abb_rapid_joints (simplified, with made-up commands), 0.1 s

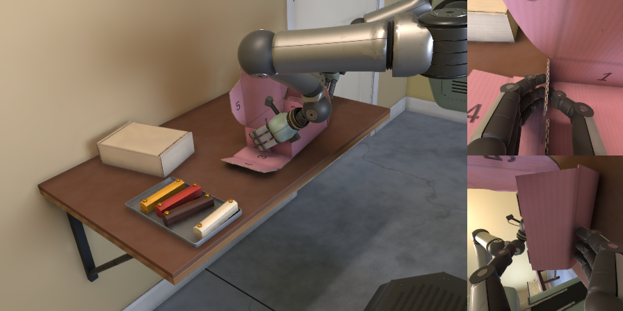R joints 73 56 -97 84 -27 53 -137, 552 -154 111, -4 94 -34, 3 -34 -94, 99, tips 0 -59 145, 23 58 147, 0 58 147, -23 58 147. L joints 88 21 -122 109 -55 -67 -95, 601 101 39, 82 5 -58, 6 -100 0, 0, tips 0 9 144, 23 -6 147, 0 -6 146, -23 -6 146. Torso joints 657. Base. Camera -146 1100 695, 57 -66 -49, -79 -61 -8
T_ROB_R: MoveAbsJ [72.7,56.1,-96.6,84.3,-27.0,53.2,-136.9], v10, fine, tool0;
T_ROB_R: g_MoveTo 99.4;
T_ROB_R: Set_thumb [0.0,-59.1,144.9];
T_ROB_R: Set_index [23.0,58.2,146.7];
T_ROB_R: Set_middle [0.0,58.1,146.6];
T_ROB_R: Set_ring [-23.0,57.9,146.9];
T_ROB_L: MoveAbsJ [87.7,21.3,-122.0,108.8,-55.1,-66.9,-94.6], v10, fine, tool0;
T_ROB_L: g_MoveTo 0.0;
T_ROB_L: Set_thumb [0.0,8.9,143.7];
T_ROB_L: Set_index [23.0,-5.7,146.5];
T_ROB_L: Set_middle [0.0,-5.9,145.9];
T_ROB_L: Set_ring [-23.0,-5.9,146.3];
Set_torso [657.0];
Set_base [0.0,0.0,0.0];

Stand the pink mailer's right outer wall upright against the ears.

T_ROB_R: MoveAbsJ [72.0,55.2,-95.9,85.2,-26.3,51.5,-136.0], v100, fine, tool0;
T_ROB_R: g_MoveTo 100.5;
T_ROB_R: Set_thumb [0.0,-59.4,144.9];
T_ROB_R: Set_index [23.0,57.6,146.7];
T_ROB_R: Set_middle [0.0,57.6,146.6];
T_ROB_R: Set_ring [-23.0,58.5,146.8];
T_ROB_L: MoveAbsJ [85.6,19.7,-123.7,107.2,-54.1,-72.0,-93.7], v100, fine, tool0;
T_ROB_L: Set_thumb [0.0,-15.0,128.8];
T_ROB_L: Set_index [23.0,7.8,140.3];
T_ROB_L: Set_middle [0.0,7.3,139.7];
T_ROB_L: Set_ring [-23.0,8.2,139.5];
Set_base [0.0,-0.1,0.0];
